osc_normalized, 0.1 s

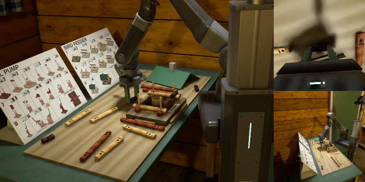R 252 426 33, 0 0 -100, 80 -60 0, 49. Base. Camera -1163 256 669, 92 10 -39, 8 -100 -6

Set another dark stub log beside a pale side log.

[-0.053, -0.039, 0.080, -0.002, 0.001, 0.014, 0.20, 0.000, 0.000, 0.000]
